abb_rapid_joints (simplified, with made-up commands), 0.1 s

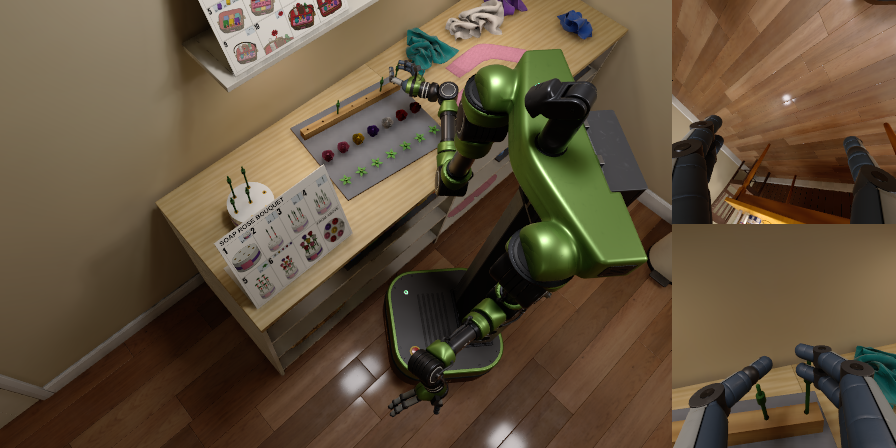R joints 97 1 103 81 -75 20, 191 -774 996, 43 -90 -11, -90 -43 0, 24, tips 0 -21 145, 12 20 147, -12 20 146. L joints 33 -23 126 -28 -108 -33, 281 427 805, 33 34 -88, -94 6 -33, 126, tips 0 75 145, 12 -74 147, -12 -74 147. Torso joints 605. Base. Camera 546 596 2367, -4 -46 -88, -100 8 1
T_ROB_R: MoveAbsJ [97.3,1.1,103.1,81.0,-74.9,19.8], v10, fine, tool0;
T_ROB_R: g_MoveTo 24.3;
T_ROB_R: Set_thumb [0.0,-21.3,145.1];
T_ROB_R: Set_index [11.5,20.4,146.9];
T_ROB_R: Set_middle [-11.5,19.8,146.1];
T_ROB_L: MoveAbsJ [33.0,-23.1,125.6,-27.9,-108.4,-33.5], v10, fine, tool0;
T_ROB_L: g_MoveTo 126.1;
T_ROB_L: Set_thumb [0.0,75.2,145.4];
T_ROB_L: Set_index [11.5,-74.1,146.5];
T_ROB_L: Set_middle [-11.5,-74.1,146.5];
Set_torso [604.7];
Set_base [0.0,0.0,0.0];

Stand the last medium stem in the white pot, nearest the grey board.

T_ROB_R: MoveAbsJ [97.5,1.9,102.3,79.6,-70.4,20.6], v200, fine, tool0;
T_ROB_R: g_MoveTo 23.8;
T_ROB_R: Set_thumb [0.0,-21.6,145.1];
T_ROB_R: Set_index [11.5,19.8,146.8];
T_ROB_R: Set_middle [-11.5,19.9,146.0];
Set_base [-0.1,-0.3,0.0];
